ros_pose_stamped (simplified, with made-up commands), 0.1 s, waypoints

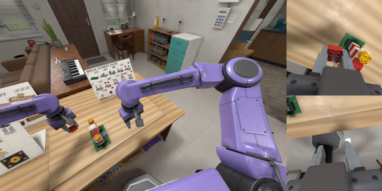R 380 -34 241, 0 0 -100, 37 -93 0, 45. L 476 301 167, 1 1 -100, 62 -78 0, 31. Base. Camera 129 -20 672, 69 -18 -70, -25 -97 0
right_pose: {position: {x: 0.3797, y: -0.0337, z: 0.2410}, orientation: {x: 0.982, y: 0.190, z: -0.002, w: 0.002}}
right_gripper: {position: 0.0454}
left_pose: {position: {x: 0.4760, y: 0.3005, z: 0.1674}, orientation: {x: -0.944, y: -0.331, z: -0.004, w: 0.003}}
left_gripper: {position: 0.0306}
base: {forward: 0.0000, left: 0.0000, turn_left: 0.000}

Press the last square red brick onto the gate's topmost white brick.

right_pose: {position: {x: 0.3798, y: -0.0331, z: 0.2419}, orientation: {x: 0.981, y: 0.193, z: 0.002, w: -0.001}}
left_pose: {position: {x: 0.4648, y: 0.2293, z: 0.1983}, orientation: {x: -0.975, y: -0.222, z: -0.002, w: -0.001}}
left_gripper: {position: 0.0005}
base: {forward: -0.0002, left: 0.0000, turn_left: -0.001}
